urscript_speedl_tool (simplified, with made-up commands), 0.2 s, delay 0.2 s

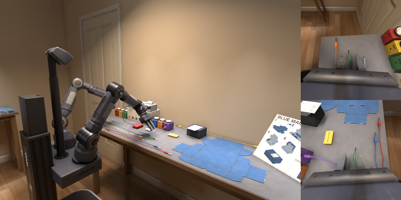R 20 478 1257, 56 77 -31, -49 0 -87, 26. L -432 453 1619, -42 76 50, 76 -1 65, 26. Base. Camera 560, 0 20 98, 100 -1 0

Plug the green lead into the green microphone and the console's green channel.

right: speedl(in_tool([-0.023, 0.007, 0.029, -0.14, 0.01, 0.18]), a=5)
right: rq_move(194)
left: speedl(in_tool([-0.034, -0.004, 0.034, 0.15, 0.01, -0.18]), a=5)
left: rq_move(194)
set_base([0.000, 0.000, 0.00])
